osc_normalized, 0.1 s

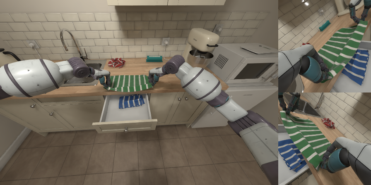R 760 -168 975, 5 3 -100, 88 48 6, 0, tips 23 54 153, 30 74 154, 6 64 156. L 762 190 981, 6 -3 -100, -87 49 -7, 0, tips 20 -46 154, 30 -62 155, 6 -62 153. Base. Head -5 45. Camera 196 -7 1447, 70 -6 -71, -9 -100 0

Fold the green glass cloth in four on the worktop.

[-0.034, -0.004, -0.017, -0.008, 0.010, -0.001, 1.00, 0.000, 0.000, 0.000, 0.000, 0.000, 0.000, 0.000, 0.000, 0.000, -0.031, 0.006, -0.020, 0.007, 0.000, 0.000, 1.00, 0.000, 0.000, 0.000, 0.000, 0.000, 0.000, 0.000, 0.000, 0.000, 0.000, 0.000, 0.000, 0.000, 0.000]
